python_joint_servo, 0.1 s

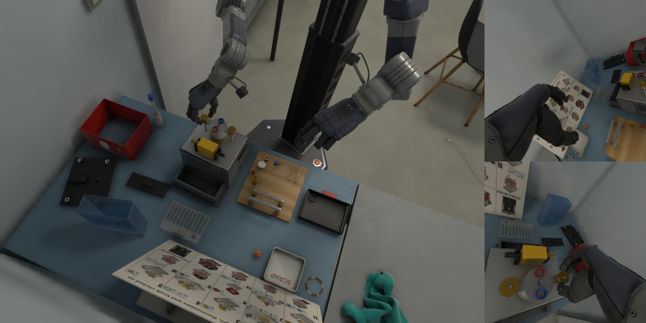R joints 21 23 -63 88 -13 -82 65, 497 -81 224, 0 0 -100, 93 -36 0, 26, tips 12 27 124, 24 66 125, 6 69 125, -10 43 56, -22 42 51. L joints 74 24 -52 119 47 -83 -20, 457 270 414, 25 -9 -97, -91 33 -26, 64, tips 15 -7 125, 24 -86 126, 7 -86 126, -10 -41 66, -21 -39 59. Torso joints 809. Base. Camera 898 404 1068, -38 -30 -88, -67 74 4
right.servo_j([0.359, 0.404, -1.106, 1.536, -0.219, -1.428, 1.131])
right.gripper.move(0.026)
right.move_thumb(0.012, 0.027, 0.124)
right.move_index(0.024, 0.066, 0.125)
right.move_middle(0.006, 0.069, 0.125)
right.move_ring(-0.010, 0.043, 0.056)
right.move_little(-0.022, 0.042, 0.051)
left.servo_j([1.291, 0.419, -0.900, 2.084, 0.815, -1.457, -0.353])
left.gripper.move(0.064)
left.move_thumb(0.015, -0.007, 0.125)
left.move_index(0.024, -0.086, 0.126)
left.move_middle(0.007, -0.086, 0.126)
left.move_ring(-0.010, -0.041, 0.066)
left.move_little(-0.021, -0.039, 0.059)
torso.move(0.809)
base.move(0.000, 0.000, 0.000)

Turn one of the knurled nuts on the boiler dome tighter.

right.servo_j([0.468, 0.366, -1.147, 1.579, -0.169, -1.318, 0.923])
right.gripper.move(0.028)
right.move_thumb(0.014, 0.025, 0.124)
right.move_index(0.024, 0.067, 0.125)
right.move_middle(0.006, 0.068, 0.125)
right.move_ring(-0.010, 0.042, 0.058)
right.move_little(-0.022, 0.042, 0.054)
left.servo_j([1.291, 0.419, -0.900, 2.086, 0.814, -1.458, -0.352])
left.move_middle(0.007, -0.087, 0.126)
left.move_ring(-0.010, -0.040, 0.065)
